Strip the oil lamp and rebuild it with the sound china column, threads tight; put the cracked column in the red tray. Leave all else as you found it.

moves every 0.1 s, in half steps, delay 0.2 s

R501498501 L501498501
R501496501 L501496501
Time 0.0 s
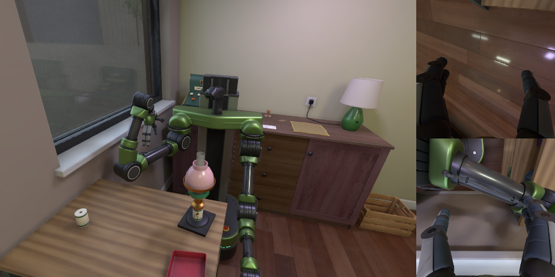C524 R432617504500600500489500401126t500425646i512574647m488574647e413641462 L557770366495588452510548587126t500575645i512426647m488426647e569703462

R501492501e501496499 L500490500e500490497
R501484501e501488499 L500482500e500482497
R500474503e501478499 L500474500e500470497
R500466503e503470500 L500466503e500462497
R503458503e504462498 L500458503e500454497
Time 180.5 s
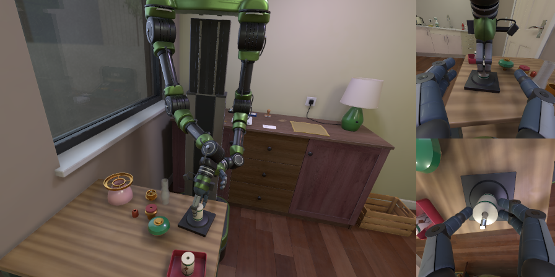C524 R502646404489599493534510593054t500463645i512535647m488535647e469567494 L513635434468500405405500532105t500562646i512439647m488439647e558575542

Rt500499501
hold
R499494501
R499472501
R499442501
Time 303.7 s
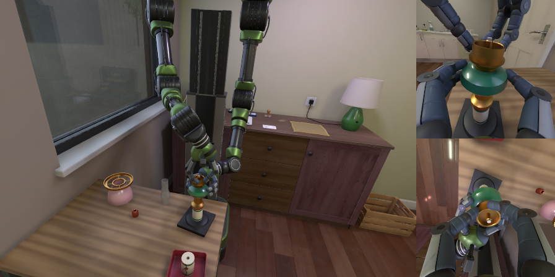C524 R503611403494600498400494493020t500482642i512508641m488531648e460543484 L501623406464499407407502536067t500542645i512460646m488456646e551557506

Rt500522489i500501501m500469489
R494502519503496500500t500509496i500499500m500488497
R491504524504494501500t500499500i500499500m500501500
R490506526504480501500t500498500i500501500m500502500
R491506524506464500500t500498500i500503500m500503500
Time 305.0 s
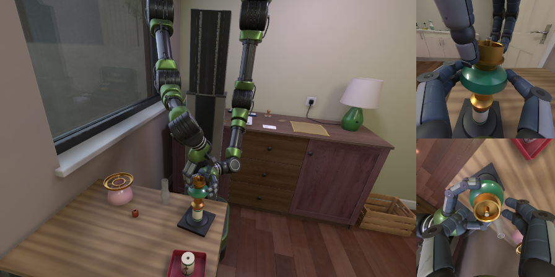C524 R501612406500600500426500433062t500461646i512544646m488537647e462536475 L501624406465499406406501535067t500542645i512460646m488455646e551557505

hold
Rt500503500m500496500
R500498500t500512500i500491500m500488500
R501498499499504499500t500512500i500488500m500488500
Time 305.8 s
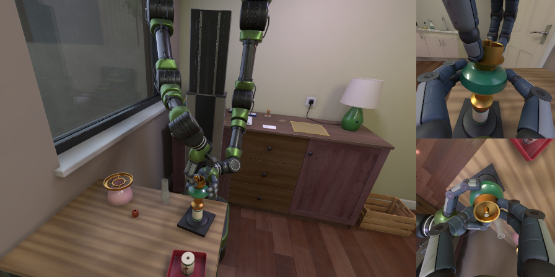C524 R502611405500600500421500439039t500472646i512528647m488529647e462536475 L502624406465499406406501535067t500542645i512460646m488455646e551557505

R499498501500582500500t500535483i500475491m500470489
R499498504499578499500t500539479i500472489m500465486
R499500504499572499500i500475491
R499500504500484500500t500536481i500478491m500463485 L499498501500500500500
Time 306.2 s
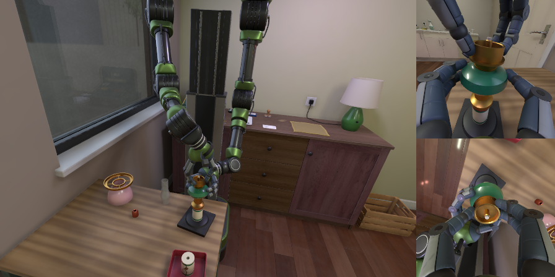C524 R502611404500600500402500481033t500475644i512522645m488529647e459542483 L501623406464499407407502536067t500542645i512460646m488456646e551557505

Rt500535482i500480492
hold
Rt500533483i500484494m500462484
hold
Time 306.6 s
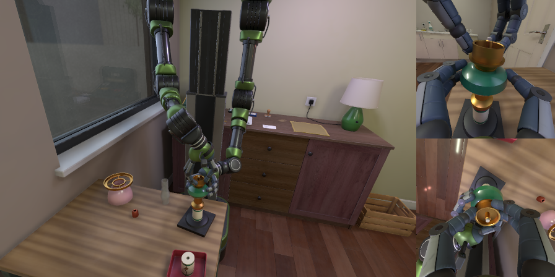C524 R502611403500600499403499476028t500478643i512517644m488529647e460541482 L501623406464499407407502536067t500542645i512460646m488456646e551557506

R494500513503500500500
R491500519504510498500
R490500523504520498500
R491500524504524498500t500533483i500481492m500465487
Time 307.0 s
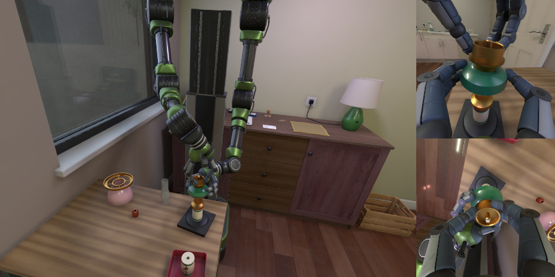C524 R502611404500600499403500477028t500478643i512517644m488529647e460542482 L501623406464499407407503536067t500542645i512460646m488456646e551557506

R493502523503522500500
hold
hold
Rt500531484i500486493m500467487
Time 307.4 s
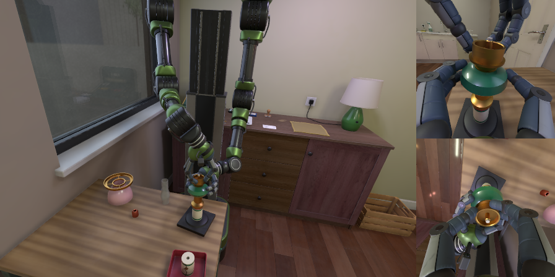C524 R502611404500600499400500490026t500479643i512515644m488529647e459544486 L501623407463498407407503536067t500543645i512460646m488456646e551557506

Rt500529486i500487494m500468488
hold
R497498503500500500500
hold
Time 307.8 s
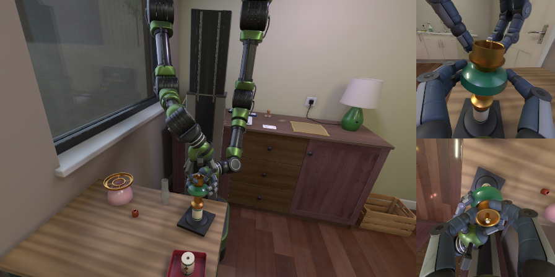C524 R502611404500600499400500491026t500479643i512514643m488529647e459544486 L501623407463498407407503536067t500543645i512460646m488456646e551557506

Ri500489495
Ri500496499m500467488
hold
hold
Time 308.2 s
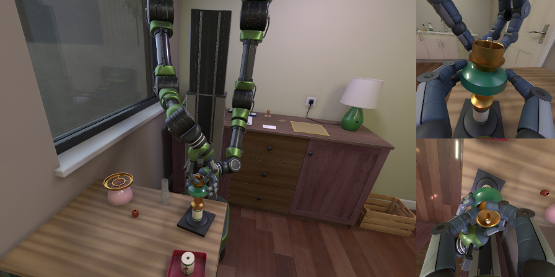C524 R502611403500600498400500492021t500481643i512508641m488530647e459544485 L501623406464499407407503536067t500542645i512460646m488456646e551557506

R499498504500500500500
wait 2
Rt500524487i500499499m500465486
hold
R499498504500500500500
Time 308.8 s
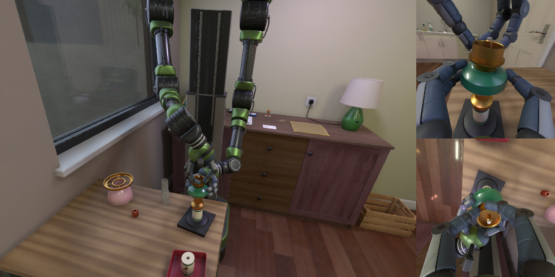C524 R503611402500600497400500492018t500483642i512506640m488531647e459543485 L501623406464499407407502536067t500542645i512460646m488456646e551557506

hold
Rt500523489i500500501m500464486
R497498506t500524489i500494498m500462486
Rt500523490m500464487
R494500516503498500500t500511496i500498499m500482496
R490504532506496500500t500499499i500504501m500499500
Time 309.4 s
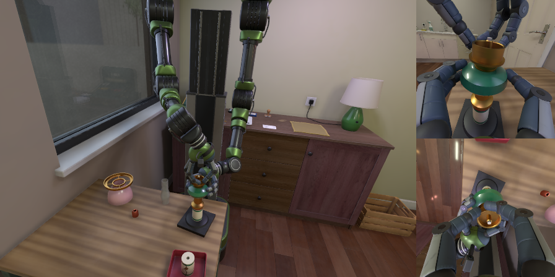C524 R503611402500600497400500492015t500484642i512503639m488531648e459543484 L501623406464499407407502536067t500542645i512460646m488456646e551557505

R489506536507484501500t500498499i500506502m500501500
R490506532507470501500t500499499i500507502m500503500
R491508527506446503500t500499499i500509502m500504499
R490510523504424501500t500492501i500523505m500508499
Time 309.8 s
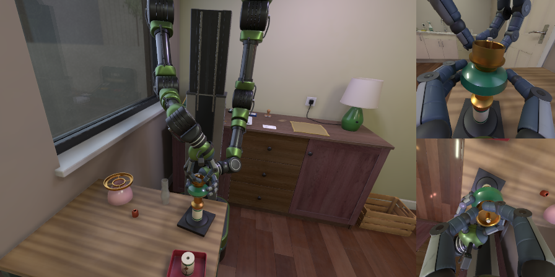C524 R502610404500600499401500484022t500479642i512503639m488532648e459543484 L501623407464498407407503536067t500543645i512460646m488456646e551557506

R491510522504416501500t500486502i500534507m500506499
R490510520504424501500t500484503i500539507m500502499
R488510522506446503500t500490502i500541506m500498500
Rt500497501i500525501m500497500
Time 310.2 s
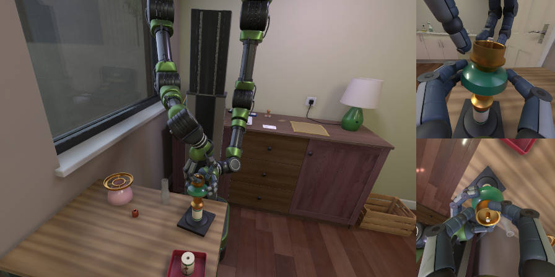C524 R502611405500600500419500442050t500466644i512528645m488539647e462537476 L501623406464499407407503536067t500543645i512461646m488456646e551557505

Ri500500501
R500496503500498500500i500489501
Ri500486500
Ri500491500
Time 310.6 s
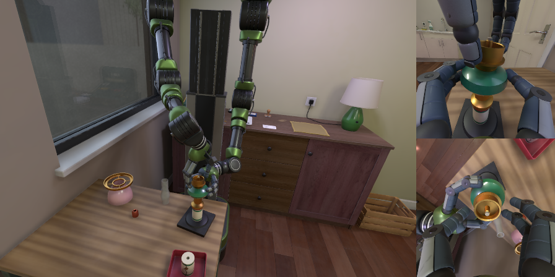C524 R501611407500600501426500432060t500463645i512545647m488536647e463536475 L501623406464499407407502536067t500543645i512461646m488456646e551557505

Ri500499500m500499500
R499498501t500509500i500493500m500490500
R499498499499502499500t500512500i500488500m500488500
R498498496497512500500t500512500m500488500
